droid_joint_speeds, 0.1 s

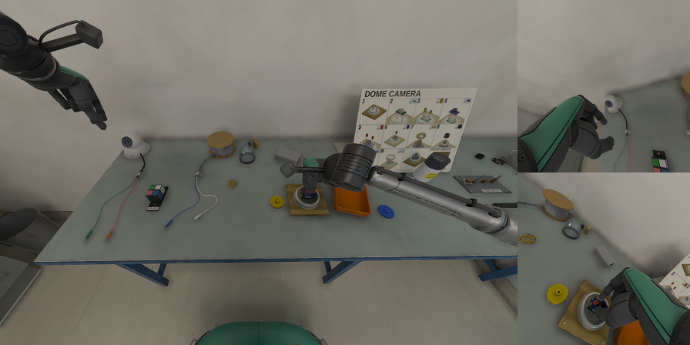R joints 67 54 -64 127 35 -81 67, 510 -139 779, 2 1 -100, 100 0 2, 5, tips 14 32 125, 16 60 126, 6 44 73, -10 41 64, -22 39 58. L joints 85 68 -49 104 56 -93 55, 581 382 954, 0 0 -100, -87 -49 0, 14, tips 15 -26 125, 15 -67 126, 6 -43 75, -10 -40 66, -22 -39 60. Torso joints 142. Base. Head 0 32. Camera 203 0 1177, 68 0 -74, 0 -100 0

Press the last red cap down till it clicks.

[-0.05, 0.06, -0.01, 0.13, -0.02, -0.06, 0.05, 0.93, 0.000, 0.000, 0.000, 0.000, 0.000, 0.000, 0.000, 0.000, 0.000, 0.000, 0.000, 0.011, 0.000, 0.000, 0.000, 0.00, 0.00, 0.00, -0.01, 0.00, 0.00, 0.00, 0.86, 0.000, 0.000, 0.000, 0.000, 0.000, 0.000, 0.000, 0.000, 0.000, 0.000, 0.000, 0.000, 0.000, 0.000, 0.000, 0.000, 0.000, 0.000, 0.00, 0.00, 0.00]
